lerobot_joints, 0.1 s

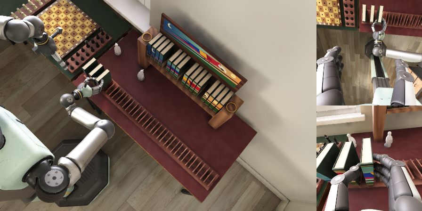R joints 59 -5 -125 82 66 -88 149, 555 121 131, 91 0 -42, 0 -100 -1, 20, tips 0 -22 144, 23 15 146, 0 15 146, -23 15 146. L joints 154 34 -123 114 -78 49 -110, 434 191 507, 0 0 -100, 0 -100 0, 126, tips 0 76 145, 23 -74 147, 0 -74 147, -23 -74 147. Torso joints 818. Base. Camera 302 -487 1552, 26 16 -95, 67 -74 6
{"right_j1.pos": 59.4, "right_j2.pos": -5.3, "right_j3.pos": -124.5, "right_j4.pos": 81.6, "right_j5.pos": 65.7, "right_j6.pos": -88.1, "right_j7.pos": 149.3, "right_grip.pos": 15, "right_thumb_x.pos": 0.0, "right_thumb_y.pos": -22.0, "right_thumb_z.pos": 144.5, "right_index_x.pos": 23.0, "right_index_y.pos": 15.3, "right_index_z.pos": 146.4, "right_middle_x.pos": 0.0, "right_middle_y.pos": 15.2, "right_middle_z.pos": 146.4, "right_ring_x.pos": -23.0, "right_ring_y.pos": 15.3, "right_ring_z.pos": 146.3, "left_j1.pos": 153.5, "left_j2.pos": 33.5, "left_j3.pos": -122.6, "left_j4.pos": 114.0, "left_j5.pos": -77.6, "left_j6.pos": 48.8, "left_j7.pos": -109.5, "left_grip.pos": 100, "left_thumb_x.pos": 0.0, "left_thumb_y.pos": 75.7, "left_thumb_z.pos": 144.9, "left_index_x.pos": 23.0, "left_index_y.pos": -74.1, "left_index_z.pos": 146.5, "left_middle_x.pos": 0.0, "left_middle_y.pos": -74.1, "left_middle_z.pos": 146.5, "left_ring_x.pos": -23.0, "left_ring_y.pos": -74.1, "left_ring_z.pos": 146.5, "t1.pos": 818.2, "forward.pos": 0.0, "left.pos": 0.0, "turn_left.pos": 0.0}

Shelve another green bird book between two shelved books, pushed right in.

{"right_j1.pos": 65.6, "right_j2.pos": -4.1, "right_j3.pos": -125.6, "right_j4.pos": 88.0, "right_j5.pos": 68.3, "right_j6.pos": -92.9, "right_j7.pos": 147.9, "right_grip.pos": 4, "right_thumb_x.pos": 0.0, "right_thumb_y.pos": 2.5, "right_thumb_z.pos": 133.8, "right_index_x.pos": 23.0, "right_index_y.pos": 2.3, "right_index_z.pos": 141.4, "right_middle_x.pos": 0.0, "right_middle_y.pos": 0.2, "right_middle_z.pos": 140.4, "right_ring_x.pos": -23.0, "right_ring_y.pos": 2.5, "right_ring_z.pos": 141.5, "left_j1.pos": 153.5, "left_j2.pos": 33.5, "left_j3.pos": -122.5, "left_j4.pos": 114.1, "left_j5.pos": -77.6, "left_j6.pos": 48.8, "left_j7.pos": -109.4, "left_grip.pos": 100, "left_thumb_x.pos": 0.0, "left_thumb_y.pos": 75.8, "left_thumb_z.pos": 144.9, "left_index_x.pos": 23.0, "left_index_y.pos": -74.1, "left_index_z.pos": 146.5, "left_middle_x.pos": 0.0, "left_middle_y.pos": -74.1, "left_middle_z.pos": 146.5, "left_ring_x.pos": -23.0, "left_ring_y.pos": -74.1, "left_ring_z.pos": 146.5, "t1.pos": 818.4, "forward.pos": 0.0, "left.pos": 0.0, "turn_left.pos": 0.0}
